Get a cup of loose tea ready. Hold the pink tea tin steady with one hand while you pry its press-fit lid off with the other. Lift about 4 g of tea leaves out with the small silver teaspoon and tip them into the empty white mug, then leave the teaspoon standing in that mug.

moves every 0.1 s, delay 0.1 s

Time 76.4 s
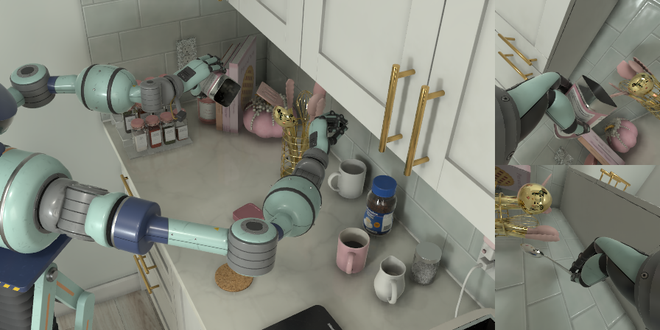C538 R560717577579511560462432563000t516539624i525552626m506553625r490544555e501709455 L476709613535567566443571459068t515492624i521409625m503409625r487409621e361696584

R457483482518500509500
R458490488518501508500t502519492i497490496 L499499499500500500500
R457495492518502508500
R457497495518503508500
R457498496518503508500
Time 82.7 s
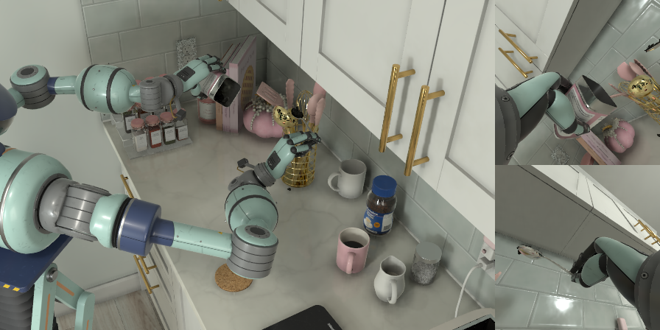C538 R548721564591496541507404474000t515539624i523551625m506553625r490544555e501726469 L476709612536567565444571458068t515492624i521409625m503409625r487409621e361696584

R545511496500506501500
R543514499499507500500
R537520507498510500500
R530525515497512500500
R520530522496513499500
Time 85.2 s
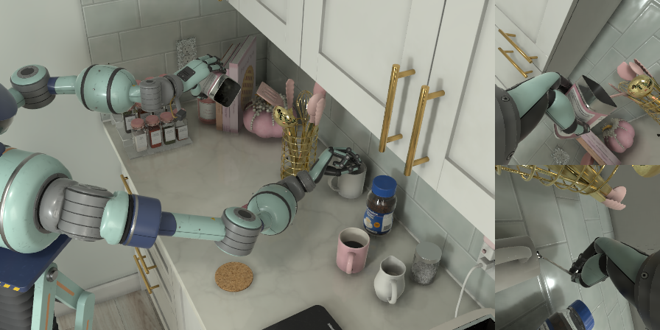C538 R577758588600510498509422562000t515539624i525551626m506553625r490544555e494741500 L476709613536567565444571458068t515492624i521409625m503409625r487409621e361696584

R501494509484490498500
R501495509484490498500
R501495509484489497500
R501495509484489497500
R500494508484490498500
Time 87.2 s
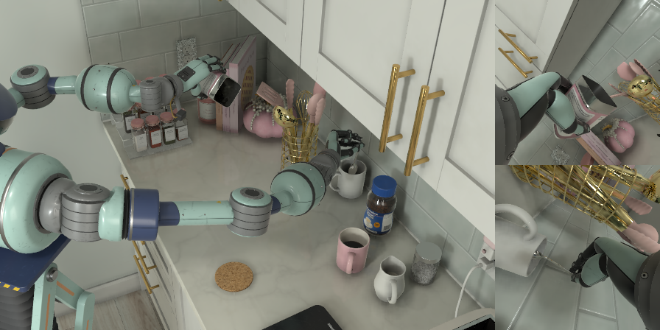C538 R581752605591512539463486592000t515539624i525551626m506553625r490544555e500724498 L476709613536567565444571458068t515492624i521409625m503409625r487409621e361696584

R493499497
R493499498
hold
R494498497
hold
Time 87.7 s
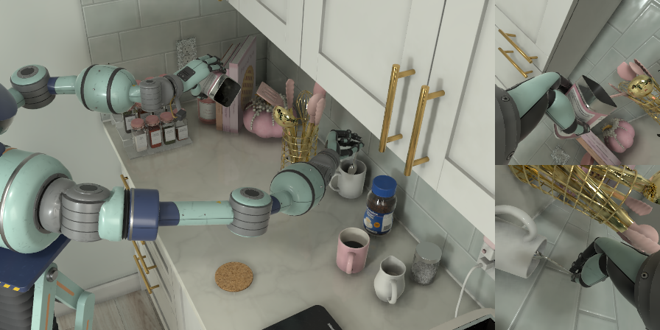C538 R581752606591512539463486592000t515539624i525551626m506553625r490544555e500724498 L476709613536567565444571458068t515492624i521409625m503409625r487409621e361696584

hold
R494496495502500501500 L499498498501500501500
R495494493504499501500 L499497497503500502500
R496489490508498502500 L500495497506500504500
R497484487512496504500 L500494496509500506500e507494494
R495478483515495506500 L500493497509500506500
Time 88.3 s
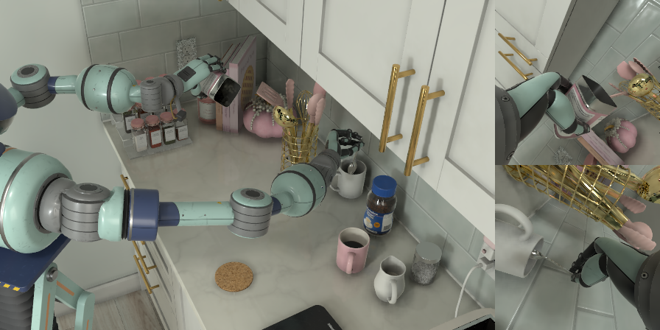C538 R581750604591511541462481590000t515539624i525551626m506553625r490544555e500724496 L476709613534566567441571461068t515492624i521409625m503409625r487409621e362695584

R492474478516494507500 L499494497507500505500
R485468473516494508500 L499496497504500503500
R480463468515495508500 L498499497501500501500
R475460465513496508500 L498501498497500498500
R472460464511496508500 L498502499494500496500
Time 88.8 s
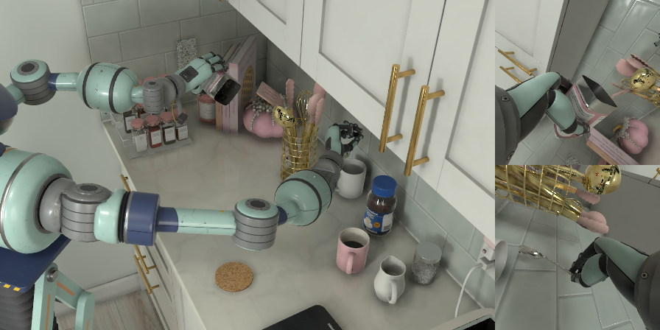C538 R575734592585509553458450576000t515539624i525551626m506553625r490544555e503717475 L476707612530561573436570467068t515492624i521409625m503409625r487409621e363692582

R470461465510496509500 L498503500492500495500
R468463466511496509500i496490496m500492496 L498504500492500494500
R464467469513496509500 L498503499493500494500
R460469472516497509500 L498502499495500496500
R459476477517499509500
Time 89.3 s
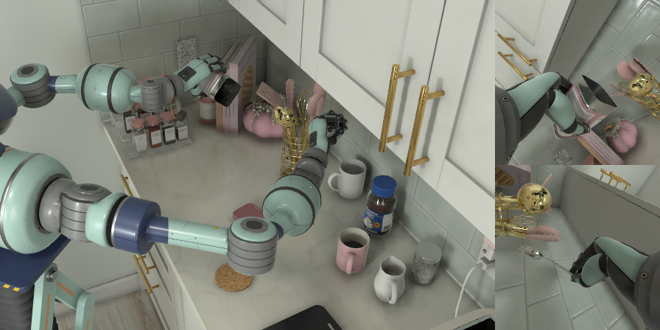C538 R560717577579511560462432563000t515539624i523551626m506553625r490544555e501709455 L476709613535567566443571459068t515492624i521409625m503409625r487409621e362695584

R457483482518500509500 L499500498
R457490488518501509500
R457495492518502508500
R458498495518503508500
R458500496518503508500
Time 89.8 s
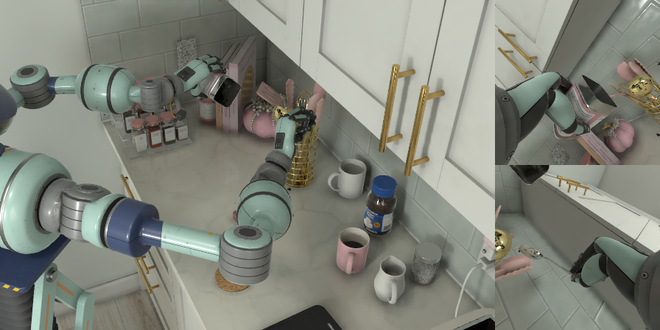C538 R538709569578504562475411537000t515539624i523551626m507553625r490544555e498706448 L476709612536567564444571457068t515492624i521409625m503409625r487409621e361696584

R458500496518504508500
R458500496518504508500
R457500497518504508500e511520543
R457500500517503507500
R462499513511501503500
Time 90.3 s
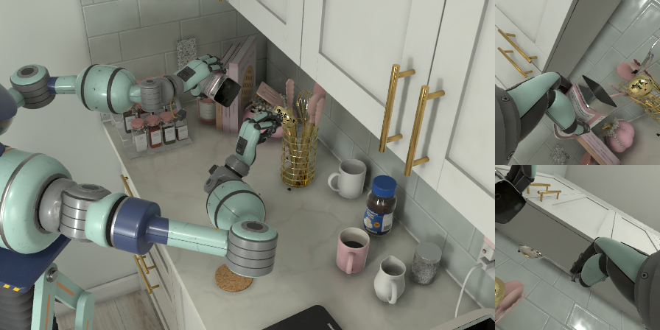C538 R514709567582496557492400505000t515539624i523551626m507553625r490544555e502713462 L476709612536567565444571458068t515492624i521409625m503409625r487409621e361696584

R468501526503499500500
R476502533498495497500
R482503533495492495500
R485503528494492495500
R485502524495494496500
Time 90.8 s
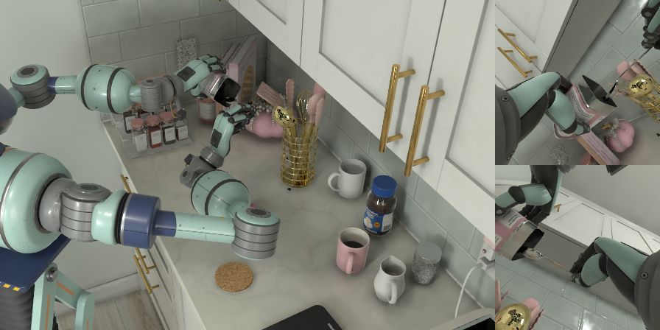C538 R502710580578493562490400501000t515539624i523551626m507553625r490544555e503719475 L476710613536567564444571457068t515492624i521409625m503409625r487409621e361696584

R486502521498496498500e498507530
R487502518500497500500e497506531
R487503517501498501500
R488503515502499503500
R488504512504500505500
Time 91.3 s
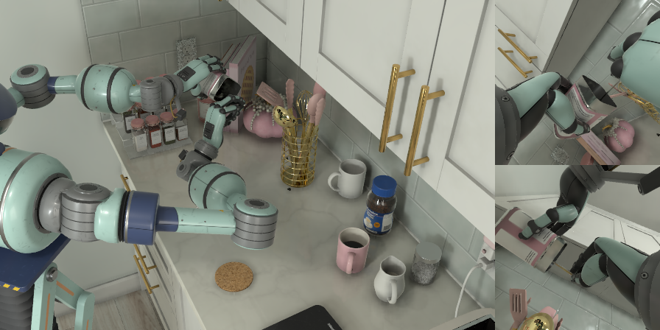C538 R495711592574493567487401504000t515539624i523551626m507553625r490544555e502721485 L476709613536567565444571458068t515492624i521409625m503409625r487409621e361696584

R490505510506500506500
R491506510508500507500
R492504509510500509500
R493499506511500510500
R496495501510500510500
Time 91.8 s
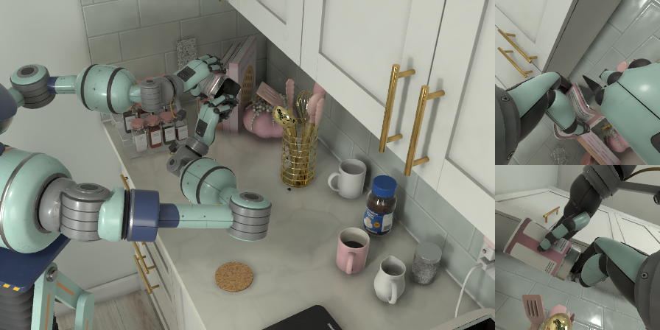C538 R490714599574494567501400490000t515539624i523551626m507553625r490544555e498728500 L476709613536567565444571458068t515492624i521409625m503409625r487409621e361696584

R501493495508501508500
R505494489506502506500e498500508
R509496481503503503500
R512496475501504501500
R515498473500504500500
